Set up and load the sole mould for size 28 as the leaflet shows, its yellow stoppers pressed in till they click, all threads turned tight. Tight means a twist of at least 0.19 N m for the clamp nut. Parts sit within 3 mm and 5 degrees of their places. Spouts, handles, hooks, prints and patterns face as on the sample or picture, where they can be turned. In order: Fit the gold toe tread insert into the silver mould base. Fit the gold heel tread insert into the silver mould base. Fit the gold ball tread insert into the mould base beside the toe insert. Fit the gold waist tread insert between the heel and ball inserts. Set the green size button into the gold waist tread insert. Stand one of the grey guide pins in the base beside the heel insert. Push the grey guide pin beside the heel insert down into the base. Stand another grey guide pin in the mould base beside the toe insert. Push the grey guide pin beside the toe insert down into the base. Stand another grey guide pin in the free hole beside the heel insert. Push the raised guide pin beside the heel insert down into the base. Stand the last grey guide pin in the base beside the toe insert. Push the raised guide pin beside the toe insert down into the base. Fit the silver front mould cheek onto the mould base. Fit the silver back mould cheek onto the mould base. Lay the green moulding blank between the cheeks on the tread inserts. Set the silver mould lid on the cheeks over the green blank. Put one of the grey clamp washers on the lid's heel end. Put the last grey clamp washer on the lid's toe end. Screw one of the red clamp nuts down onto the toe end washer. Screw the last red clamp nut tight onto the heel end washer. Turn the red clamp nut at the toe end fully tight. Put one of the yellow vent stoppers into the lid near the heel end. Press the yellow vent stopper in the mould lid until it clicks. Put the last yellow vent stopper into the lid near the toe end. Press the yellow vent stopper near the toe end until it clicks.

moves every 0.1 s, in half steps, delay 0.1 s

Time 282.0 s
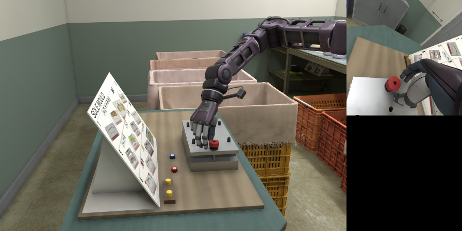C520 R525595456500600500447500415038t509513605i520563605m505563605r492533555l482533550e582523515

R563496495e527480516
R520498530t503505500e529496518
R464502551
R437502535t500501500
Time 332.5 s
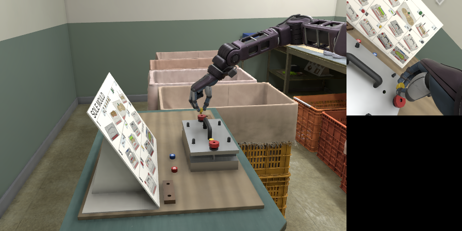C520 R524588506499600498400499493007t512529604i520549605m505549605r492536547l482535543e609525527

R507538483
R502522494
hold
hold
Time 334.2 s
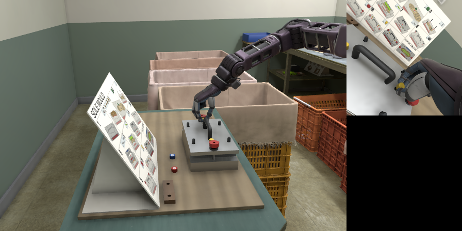C520 R525594504499600498400499493007t512529604i520549605m505549605r492536547l482535543e608527527

hold
hold
R500502496498500498500
R500504496
R500506496
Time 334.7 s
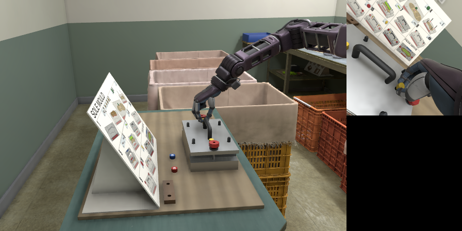C520 R525594504500600497400500493007t512529604i520549605m505549605r492536547l482535543e608527527

R500506496
R500506496
R500508498
hold
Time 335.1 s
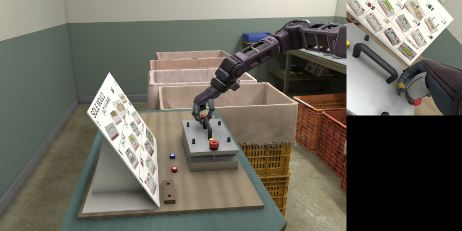C520 R525596504500600497400500493007t512529604i520549605m505549605r492536547l482535543e607528527

hold
Ri499496499
hold
hold
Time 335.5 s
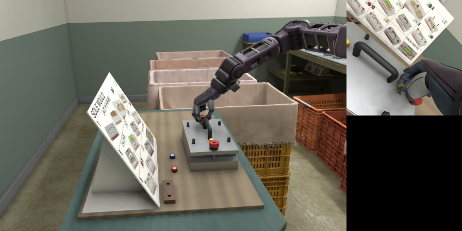C520 R525596504500600497400500493002t512532603i520545605m505549605r492536547l481535543e607528527

Rt501503500i500501500m500498500r500499503l501499502
Rt500498500i500503500m500501500r500499504l500499503
Rt500492500i501509500m500507500r500499504l500499504
Rt500490500i500510500m500508500r500499504l500499504
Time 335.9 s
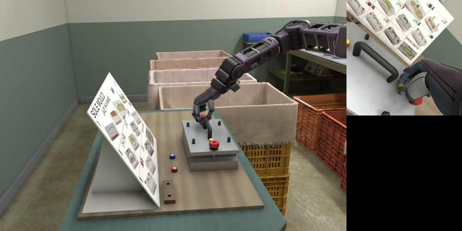C520 R525596504500600497400500493007t512530604i520549605m505550605r492535550l481534546e607528527

Rr500499504l501499503
Rr500499504l501499503
Rr500500502l501500501
Rr500500501l500500501
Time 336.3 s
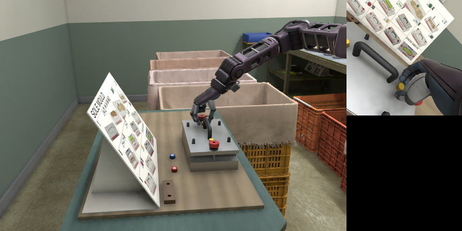C520 R525596504500600497400500493023t512521604i520557605m505557605r492534555l482533550e607528527

Rr500500501
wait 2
R500486498
R494476498
R482476497504500500500e486482495
R474486496e471486492
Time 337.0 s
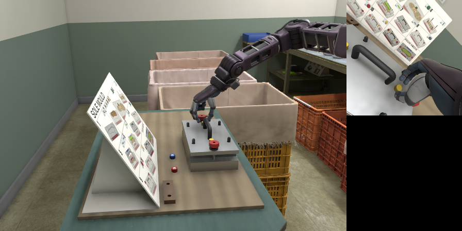C520 R524593504500600498400500493023t512521604i520557605m505557605r492534556l482533550e607527527

R476498496504500498500e473490492
R484506499e482500495
R494508500e490504497
R498508500e498506500
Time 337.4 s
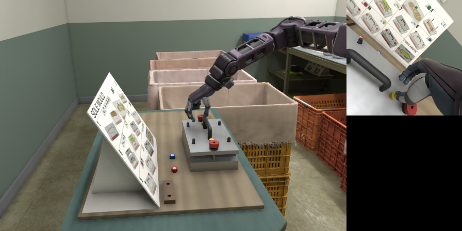C520 R520594504501600499400501493023t512521604i520557605m505557605r492534556l482533550e602526525

R500508498
R502510496
R502512498502500500500
R500514498t501500501
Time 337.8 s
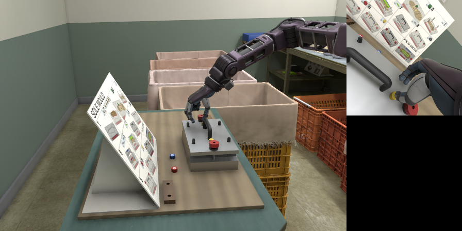C520 R520594504500600500400500493023t511521604i520557605m505557605r492534556l482533550e602526525

R500518498
R500522498
Rt502501501
Rt503501501
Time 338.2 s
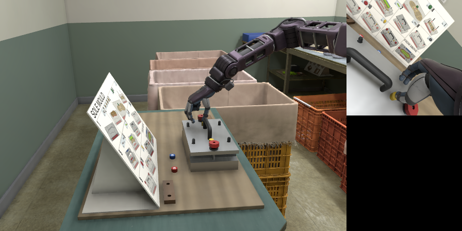C520 R520594503500600500400500493022t510522604i520557605m505557605r492534556l482533550e602526525

Rt504500501
hold
Rt505500501
R500512500
R502490498t505500501
R500468496500500500500t505500501
R498448494
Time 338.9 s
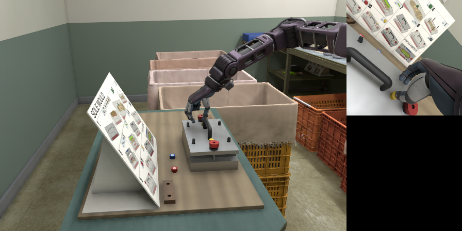C520 R520594504501600500400501493022t514522605i520557605m505557605r492534556l482533550e603526526

R502446496t499500499
R502460496t497500499
R500478498
hold
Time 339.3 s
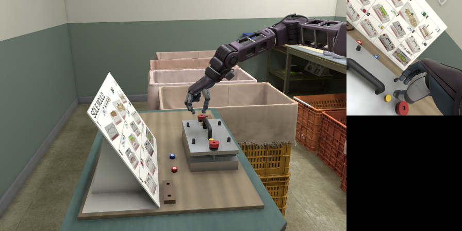C520 R520585503501600500400501493022t514522604i520557605m505557605r492534556l482533550e604523526

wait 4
R502500498
hold
hold
R510488495t500487500i500512500m500513500
R521472494t500475500i500524500m500525500
